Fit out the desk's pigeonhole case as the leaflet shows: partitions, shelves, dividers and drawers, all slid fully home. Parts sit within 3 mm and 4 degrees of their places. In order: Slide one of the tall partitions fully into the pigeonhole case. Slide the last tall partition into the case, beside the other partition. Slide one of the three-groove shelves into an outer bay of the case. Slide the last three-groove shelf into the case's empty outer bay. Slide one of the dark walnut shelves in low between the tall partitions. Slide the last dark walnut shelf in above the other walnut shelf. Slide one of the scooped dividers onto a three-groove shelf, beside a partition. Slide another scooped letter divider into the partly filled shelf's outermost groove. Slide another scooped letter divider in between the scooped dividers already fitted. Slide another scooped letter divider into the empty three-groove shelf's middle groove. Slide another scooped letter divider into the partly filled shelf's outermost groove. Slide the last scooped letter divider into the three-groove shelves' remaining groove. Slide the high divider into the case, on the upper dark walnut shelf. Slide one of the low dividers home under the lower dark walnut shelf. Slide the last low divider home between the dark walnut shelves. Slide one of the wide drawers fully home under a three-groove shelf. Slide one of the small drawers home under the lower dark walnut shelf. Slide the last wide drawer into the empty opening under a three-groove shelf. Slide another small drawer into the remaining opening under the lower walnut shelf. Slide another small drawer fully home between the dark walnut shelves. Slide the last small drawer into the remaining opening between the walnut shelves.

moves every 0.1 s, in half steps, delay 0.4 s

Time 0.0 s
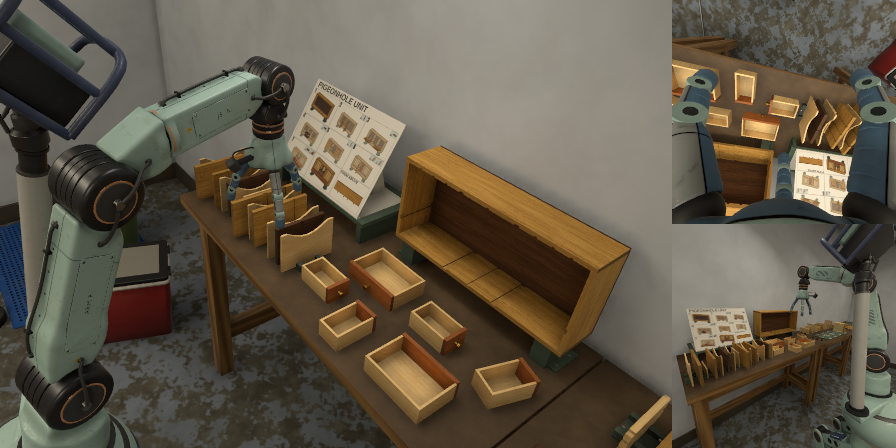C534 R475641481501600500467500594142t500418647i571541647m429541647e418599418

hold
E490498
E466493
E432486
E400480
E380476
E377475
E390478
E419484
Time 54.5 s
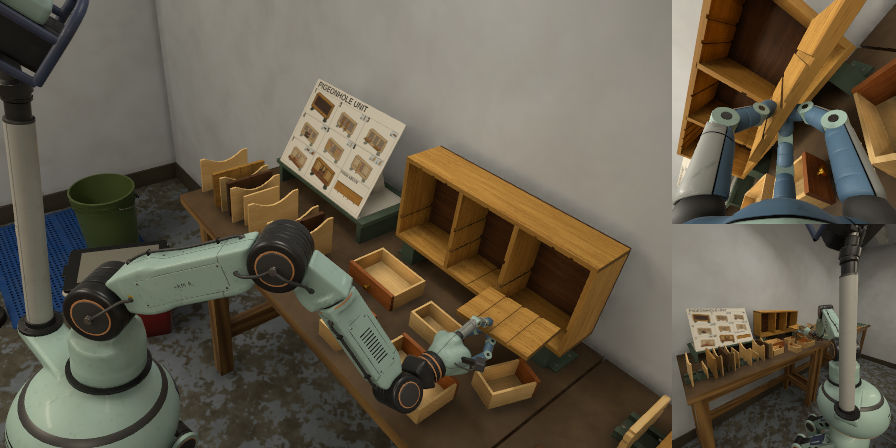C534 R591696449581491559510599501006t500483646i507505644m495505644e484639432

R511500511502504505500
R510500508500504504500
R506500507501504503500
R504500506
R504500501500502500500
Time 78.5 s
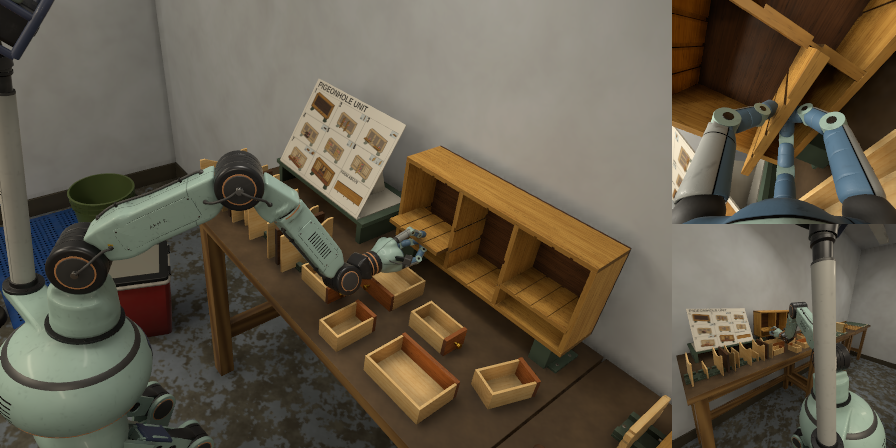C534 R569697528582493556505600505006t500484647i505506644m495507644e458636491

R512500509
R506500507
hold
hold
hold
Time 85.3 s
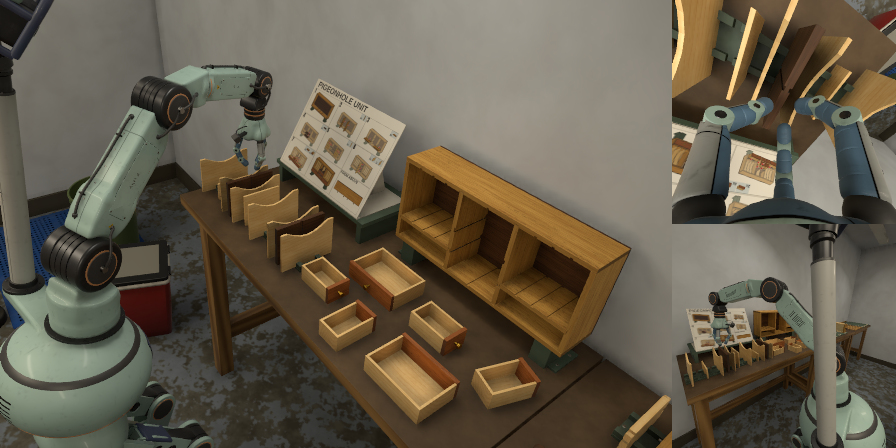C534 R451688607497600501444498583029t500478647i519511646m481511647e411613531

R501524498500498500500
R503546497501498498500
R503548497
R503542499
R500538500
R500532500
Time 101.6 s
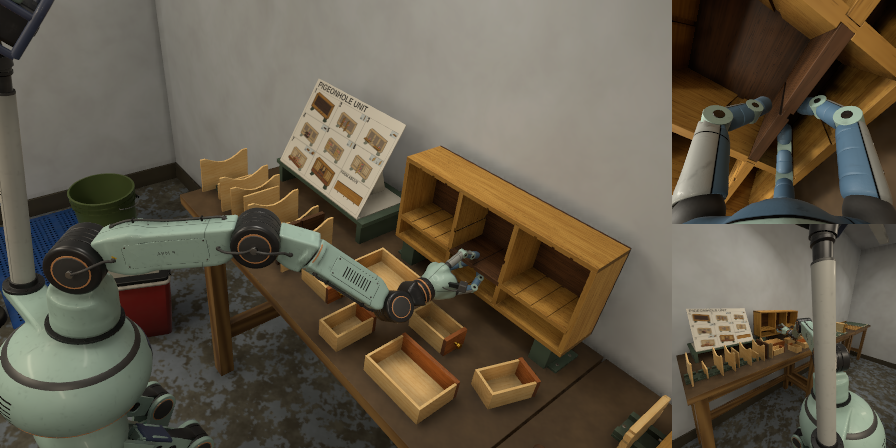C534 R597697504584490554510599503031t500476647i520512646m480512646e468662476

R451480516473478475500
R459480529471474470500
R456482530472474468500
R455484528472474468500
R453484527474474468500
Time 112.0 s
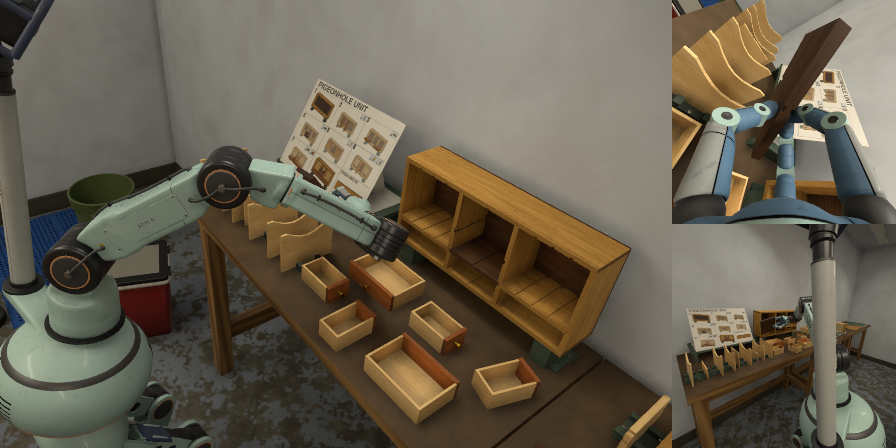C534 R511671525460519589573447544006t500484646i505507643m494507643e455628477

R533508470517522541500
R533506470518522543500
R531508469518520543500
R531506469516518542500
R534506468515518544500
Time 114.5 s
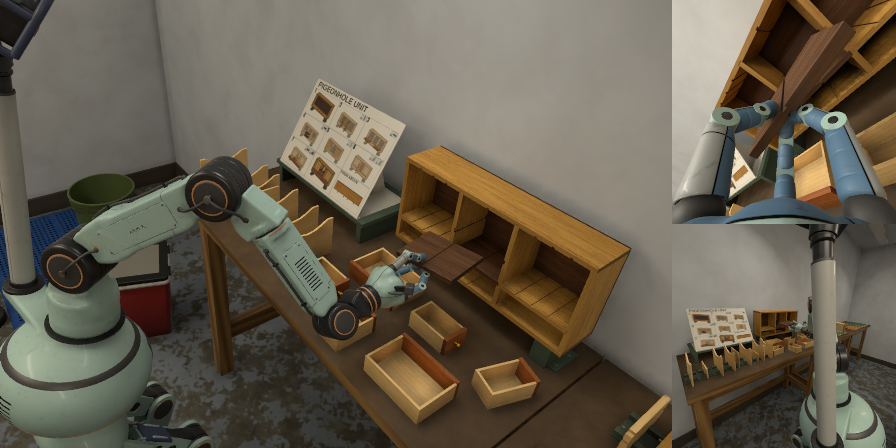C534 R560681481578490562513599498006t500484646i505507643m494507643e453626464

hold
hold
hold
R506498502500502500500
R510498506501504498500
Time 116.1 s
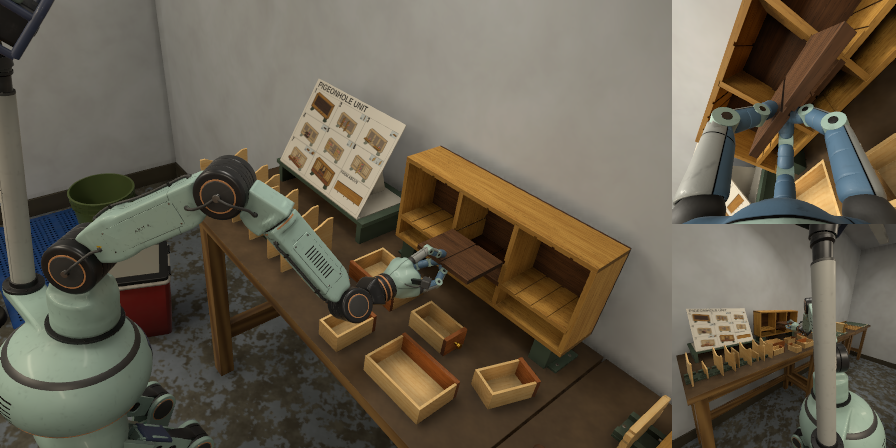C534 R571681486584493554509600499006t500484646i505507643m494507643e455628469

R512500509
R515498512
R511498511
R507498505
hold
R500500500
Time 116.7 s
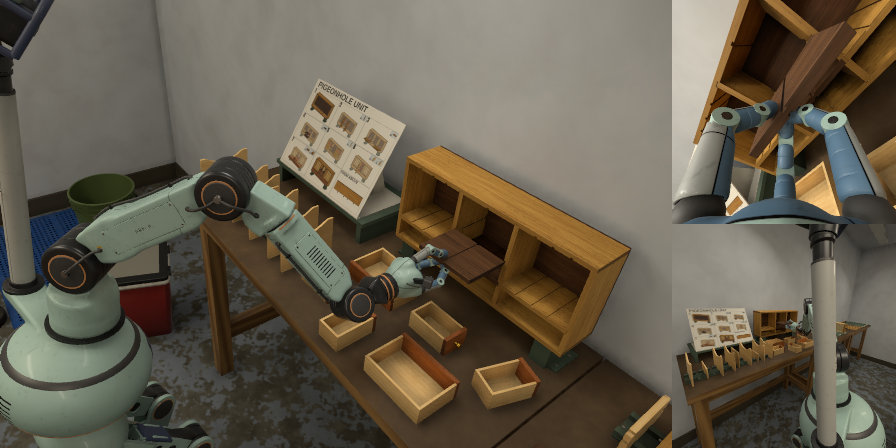C534 R572681487584493554509600499006t500484646i505507643m494507643e455629470

hold
R501500503
R517500511
R532500523
R542500531
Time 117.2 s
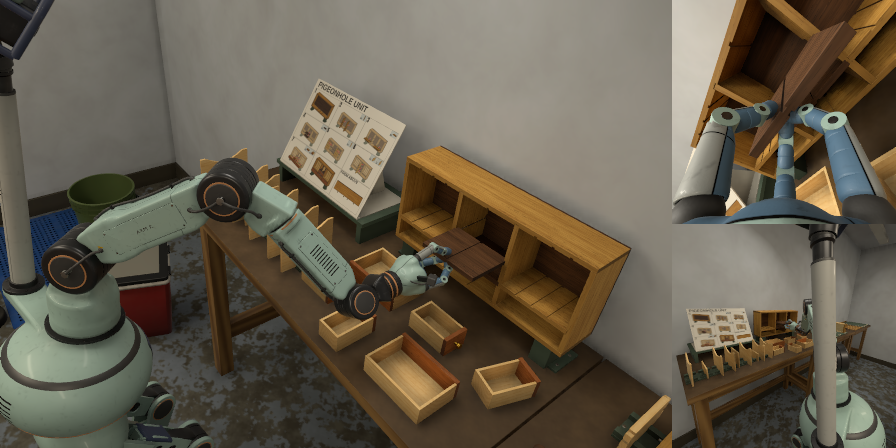C534 R574681488584493554509600499006t500484646i505507643m494507643e456630470

R547498535
R547500535
R545500532
R544500532
R541500528
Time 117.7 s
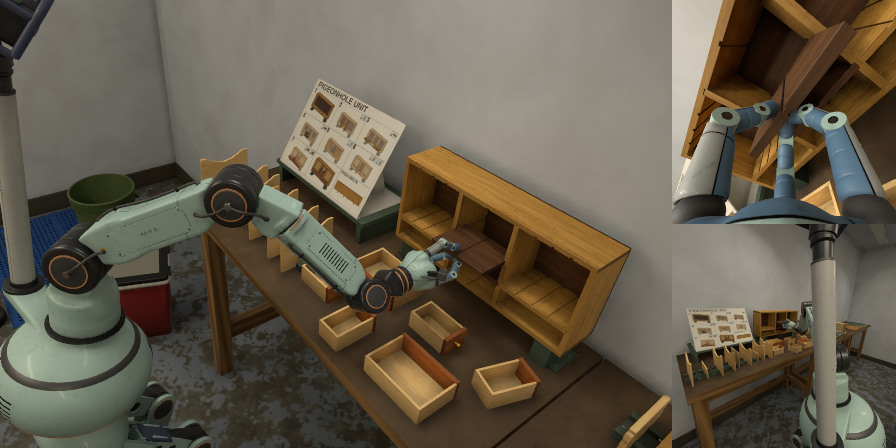C534 R581681494583493555509600499006t500484646i505507643m494507643e458634472

R530500522
R520500516
R515498512
R512500509
R507500505
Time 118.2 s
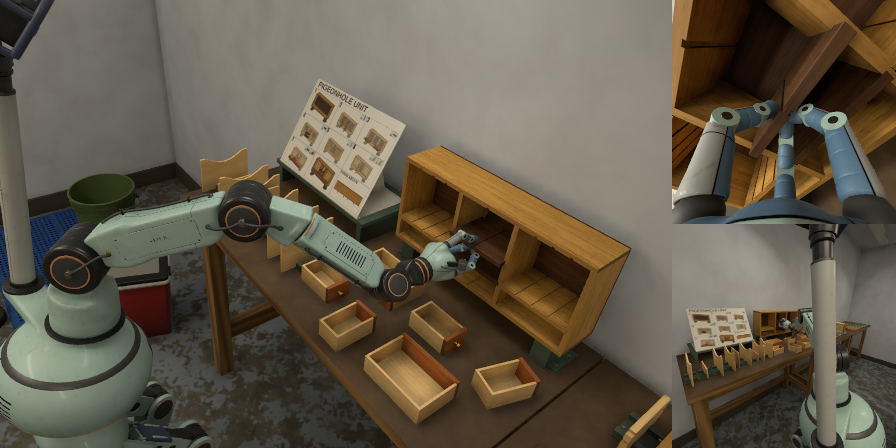C534 R593681502583493555509600499006t500484646i505507643m494507643e463645475

hold
hold
hold
R500500500t500515493i488490491m513490491
Rt500505498i496496498m504497498
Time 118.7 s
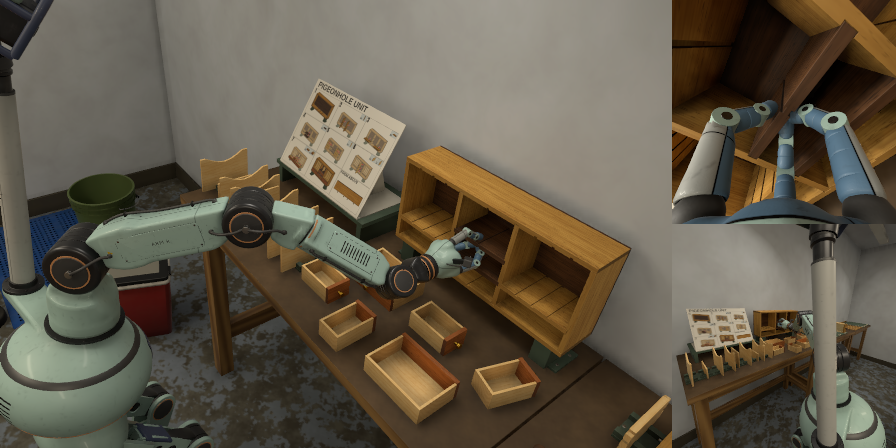C534 R596681504584493554509600499006t500484646i505507643m494507643e465649476

Rt500499500i501500500m499500500
Rt500497500i503502500m497502500
Rt500495500i504502500m496502500
Rt500493500i511504502m492503502
Rt500496500i513504503m490503503
Ri510502502m491503502
R496500499i505501501m494502501
R482500487502500501500i502500501m497501501
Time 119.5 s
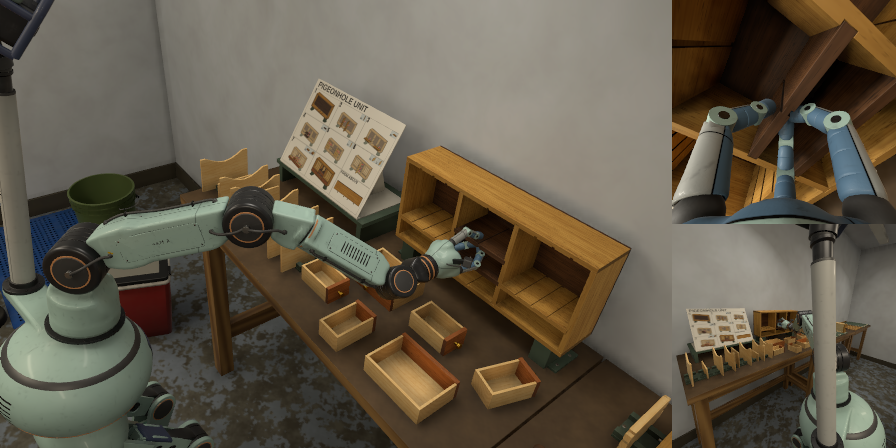C534 R596681504584493554509600499013t500481646i507509643m491508643e465649476

R463500473t500504500i498498501m502498501
R438500461497496503500t500505498i495496498m505496498
R421498459490492503500t500503500i497498500m503498500
R422496479479482505500t500506498i492495496m508495496
R433496502467474509500t500500501i501501501m499501501
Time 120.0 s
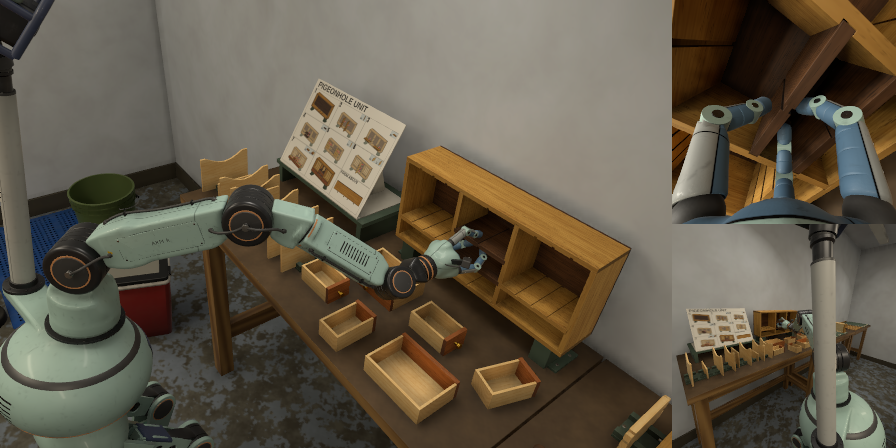C534 R594681503584493554509600500030t500476646i520512646m481512646e464647476

R437496512462472509500t500504498i494497497m506496497
R437498514462470509500t500498501i503502502m496502502
R435496514462470511500
R435496514460470510500t500497502
R434496515460470508500i502501501
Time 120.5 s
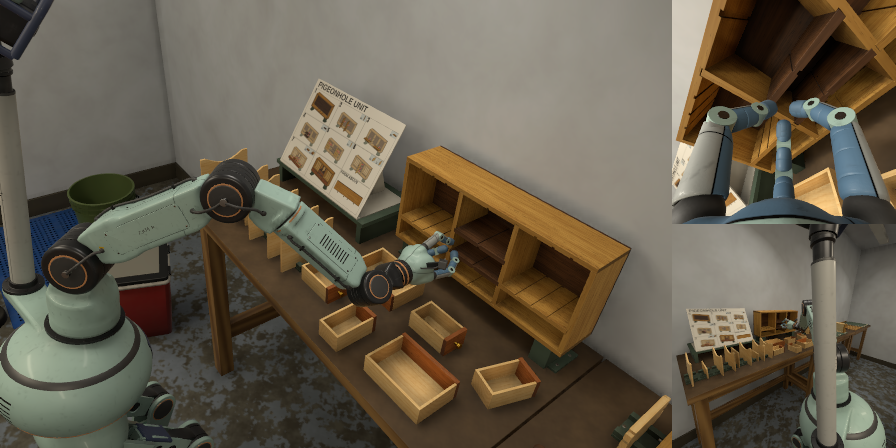C534 R576681497577505564506599486016t500483645i513508644m487507644e456630472

R433496517460472508500
R435496518460472508500
R433496517460472508500
R432496517460472510500
R432496517460472510500
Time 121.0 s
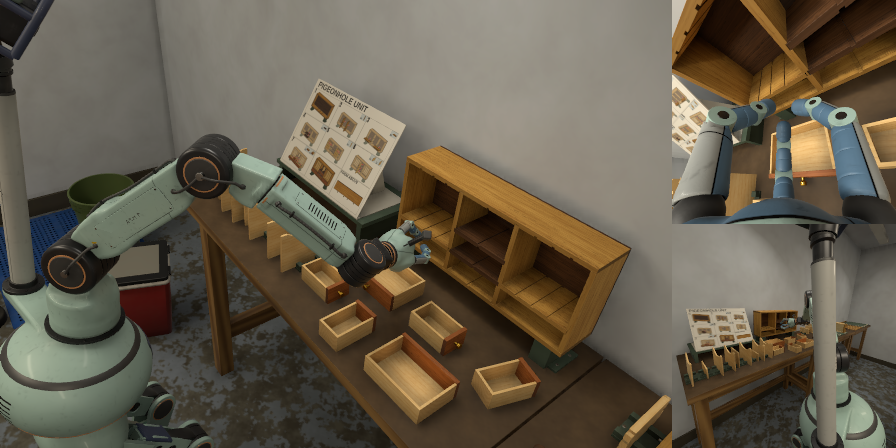C534 R557681502557536574506588453022t500481647i516509646m483509646e447617472

R432496517460472508500
R432498517460472508500
R430498516459472508500
R432496517459472508500
R434494515460472508500
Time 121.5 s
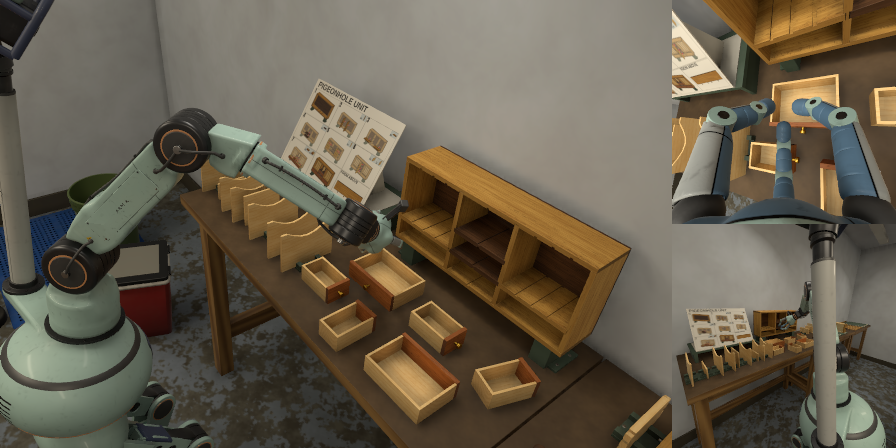C534 R538681506535566567515566427023t500480647i516509646m483509646e436607477

R434496515460474508500
R432498517459474508500
R429498518460472508500
R431500518460472508500
R434500515463474507500
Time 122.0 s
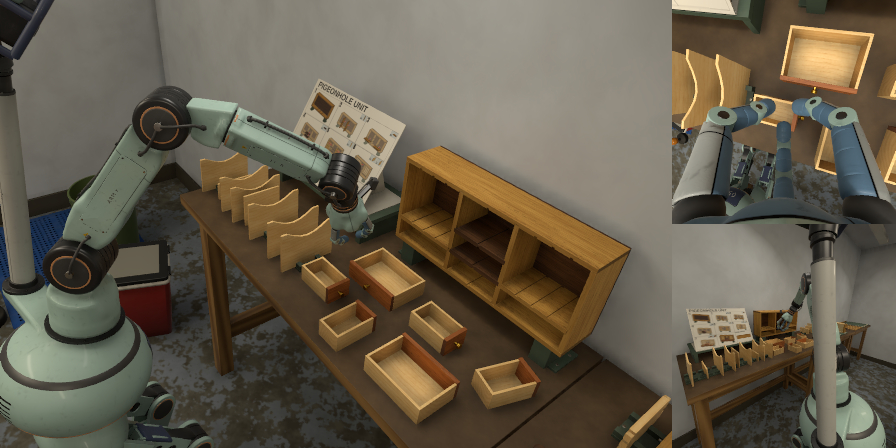C534 R519680510515589544532538413023t500480647i516509646m483509646e426600484

R447498510470480506500
R463498507477486504500
R481500504489492502500
hold
R500500500
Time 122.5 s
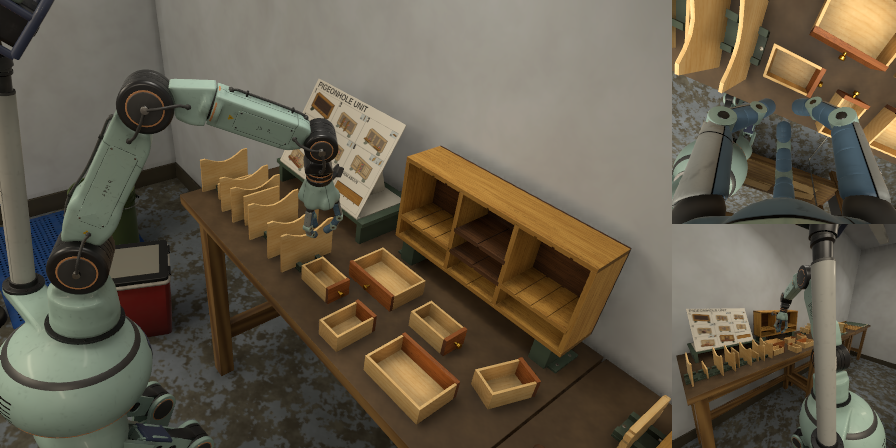C534 R499680513502599510553508415023t500480647i516509646m483509646e415595491

hold
hold
B501504500
B502512500
B503520500
B504526500
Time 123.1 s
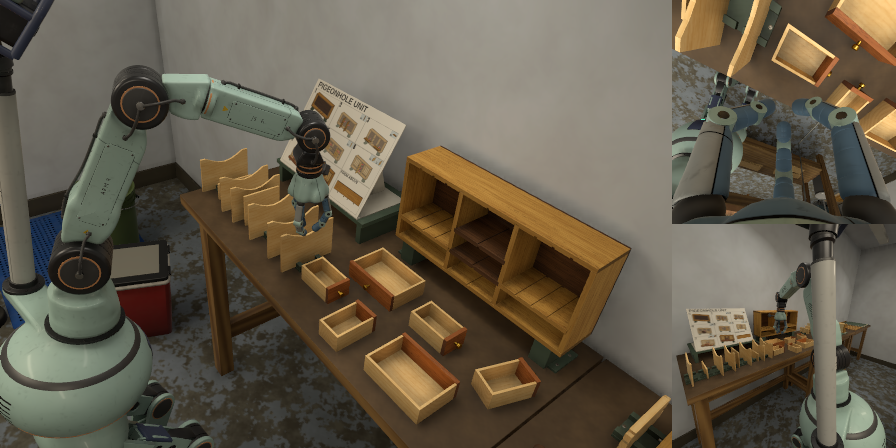C534 R494680514500600500558500419023t500480647i516509646m483509646e413594492

B505529500
B505529500
B505526500
B504520499
B502512499
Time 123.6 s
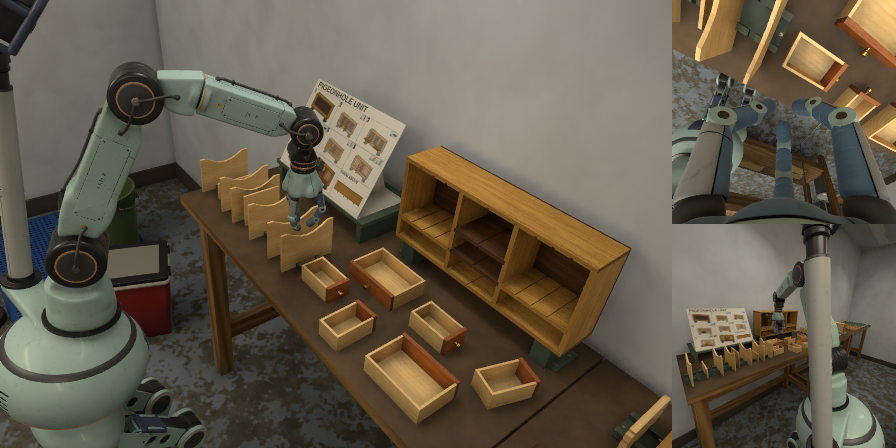C534 R489680520500600500558500419023t500480647i516509646m483509646e408594498

hold
hold
hold
hold
hold
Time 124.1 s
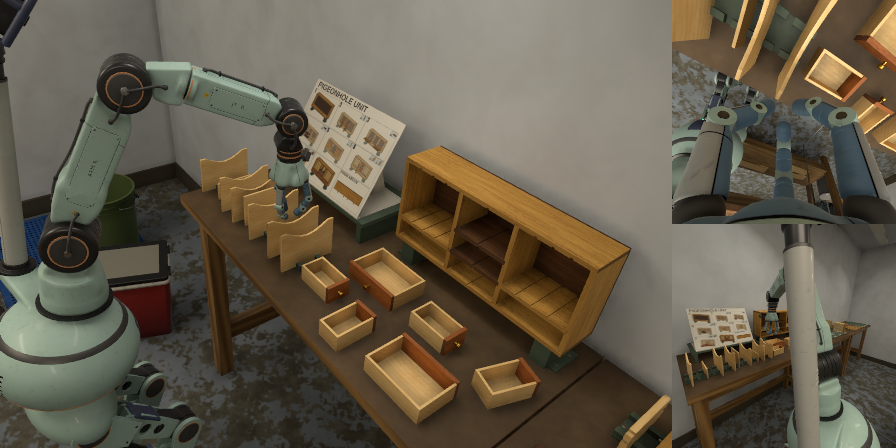C534 R482680531500600500558500419023t500480647i516509646m483509646e401594509

hold
hold
R515520512
R527542523500498500500
R529552524
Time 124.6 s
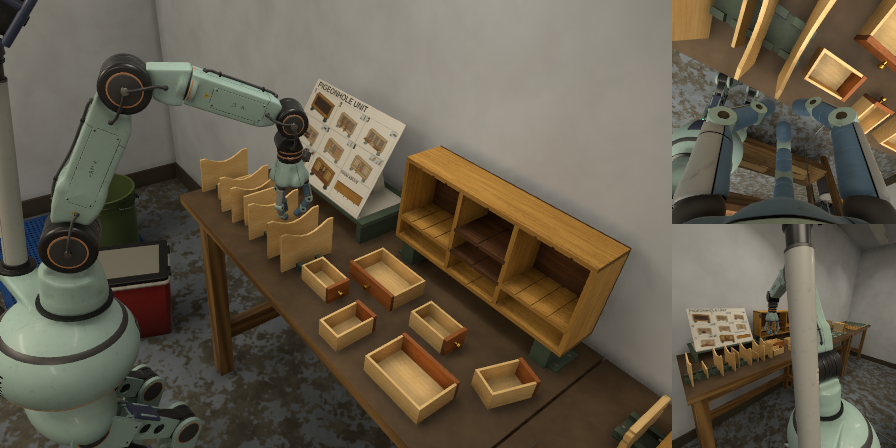C534 R482680530500600500558500418023t500480647i516509646m483509646e401594508

R521548519
R509530510
R503510503
hold
hold
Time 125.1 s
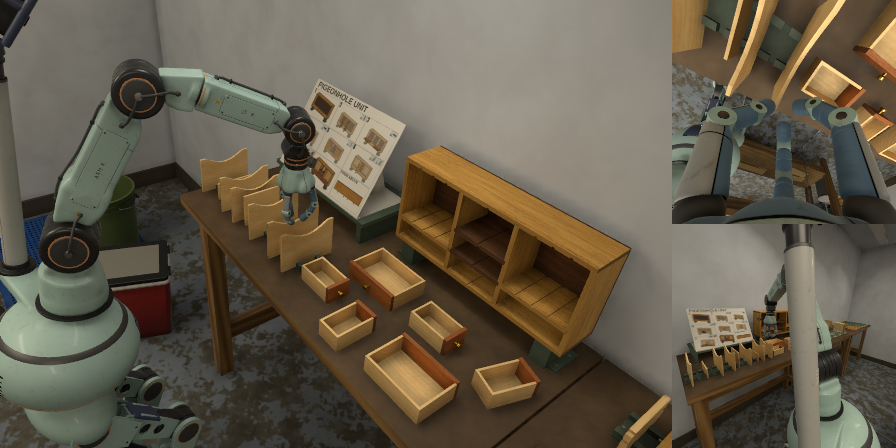C534 R487688534500600500559500419023t500480647i516509646m483509646e407598511

R504522500498500499500
R506544500498498499500
R506548500
R504540500
R501536498
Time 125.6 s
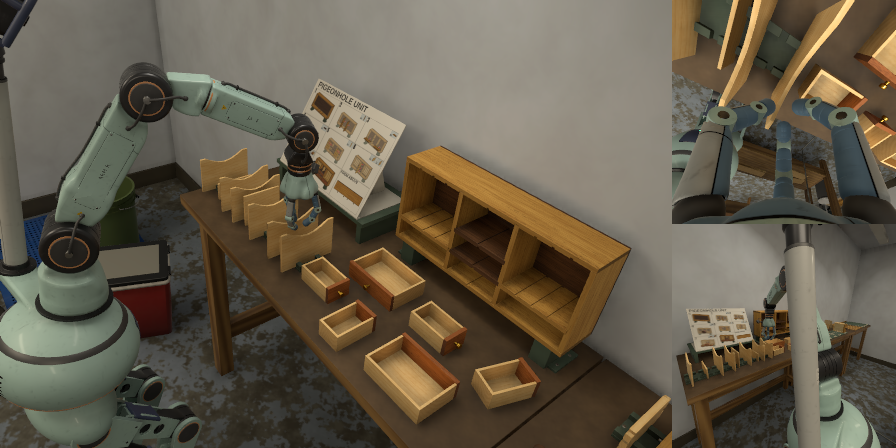C534 R488692535500600500559500419023t500480647i516509646m483509646e409599512

R500530500
R500518500499500497500
hold
hold
hold
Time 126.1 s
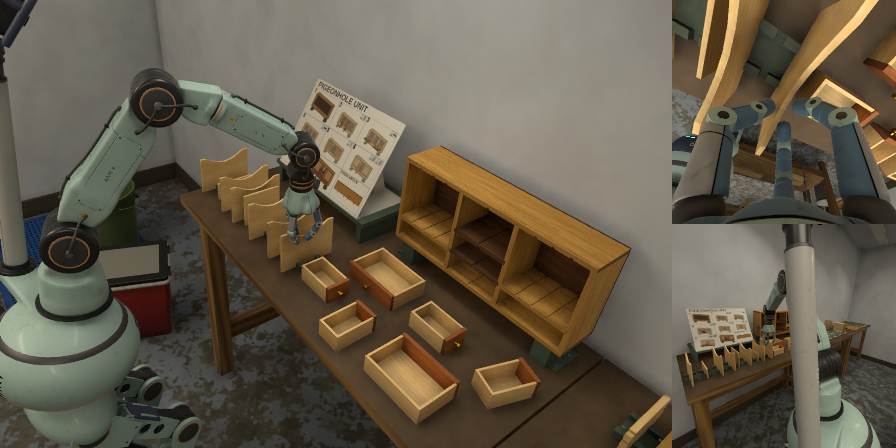C534 R489704535500600499559499420023t500480647i516509646m483509646e414603513

Rt500505500i496498500m504498500
hold
Rt500505500i496498500m504498500
Rt500505500i496497500m504498500
Rt500505500i496497500m504498500
Rt500501500i495497500m504498500
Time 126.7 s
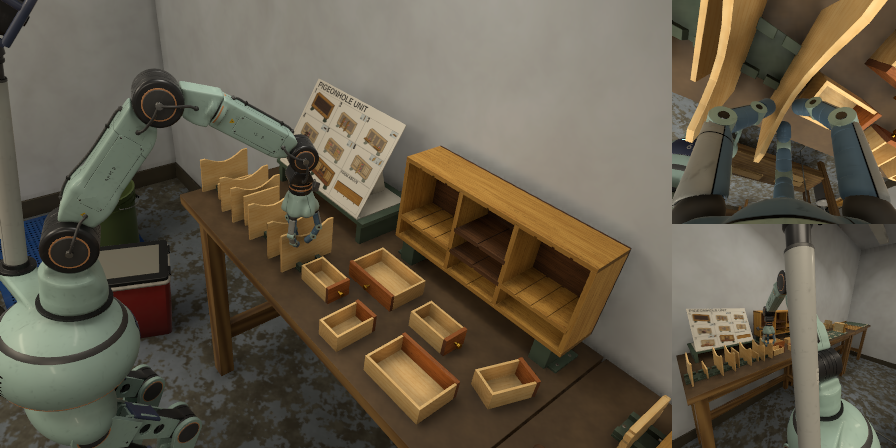C534 R489705535501600499559498420021t500481647i516509647m484509646e414603514

Ri495497500m500499500
Ri494496499m499500500
Ri494496499
Rt500509496i491494494m510494495
Rt500516492i485490488m518489489
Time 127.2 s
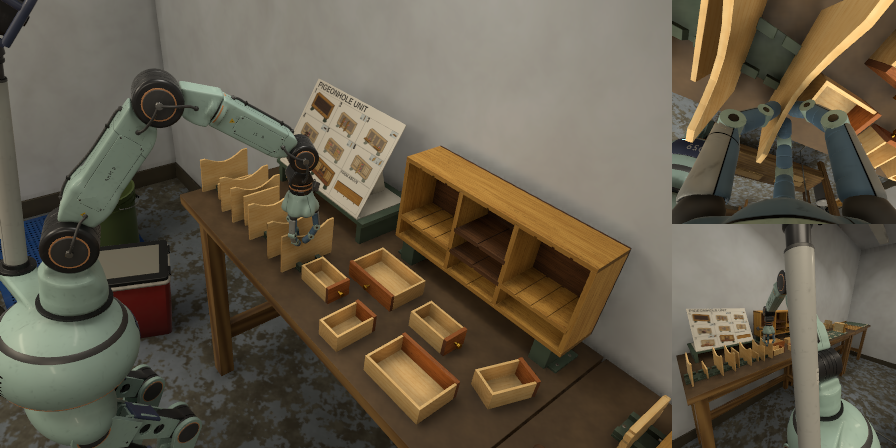C534 R489705535501600499559498420010t500487648i511507647m489507647e414603514

Rt500521488i480486483m522487484
R500498500i482486484m519488486
R500490500i482486485m519488486
R500476500
R498460499
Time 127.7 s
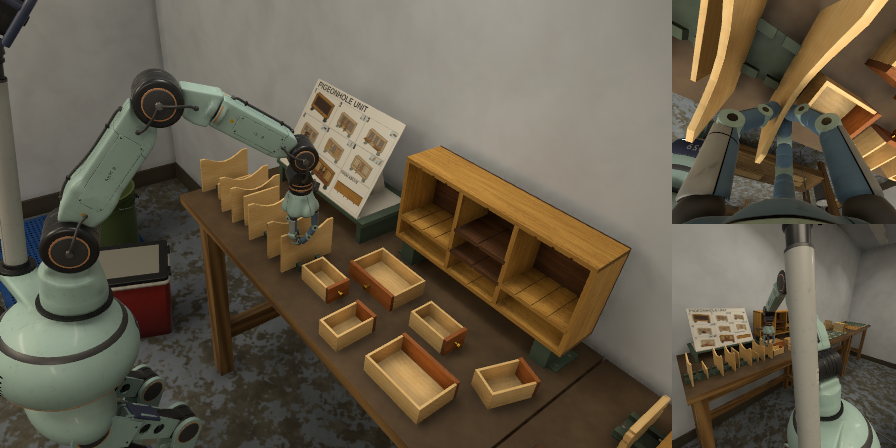C534 R489705535501600499559498420003t500488647i505505646m493505645e414603514

R497444497
R491420495
R488400491502500501500i481487484
R490390486504500500500
R498394482508498497500
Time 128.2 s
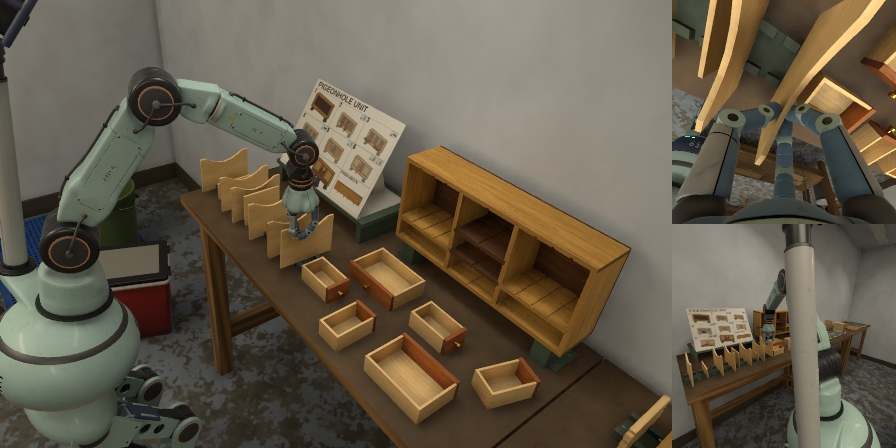C534 R489700535501600499559498420001t500488646i505505646m494505645e412602513

R527432474521494489500
R557476464534492479500
R570502458538494474500
R571508459539494470500
R569512460538494467500
